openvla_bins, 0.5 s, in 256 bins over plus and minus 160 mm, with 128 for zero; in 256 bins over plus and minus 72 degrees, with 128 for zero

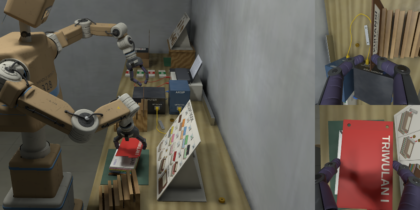R -116 184 1561, 6 65 76, 100 1 -9, 101, tips 0 -61 146, 0 56 147. L -82 -124 1949, 39 89 23, -92 38 7, 14, tips 0 16 146, 0 -15 147. Base. Camera 859, 2 -93 -37

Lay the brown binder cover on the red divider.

127 140 132 129 128 132 174 128 128 128 128 128 128 128 128 129 128 128 128 29 128 128 128 128 128 128 128 128 128
